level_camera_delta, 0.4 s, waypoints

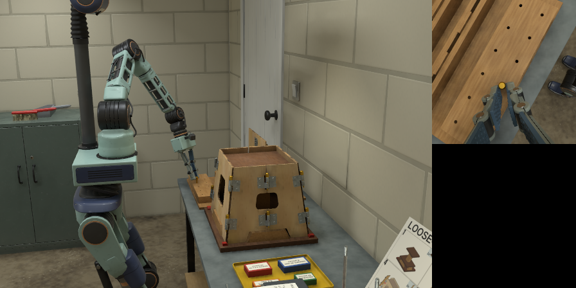R -112 665 2044, 29 94 -20, -58 0 -81, 11. Base. Camera 742, 0 25 97, 100 2 0

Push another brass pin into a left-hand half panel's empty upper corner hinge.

R502469499500500500489
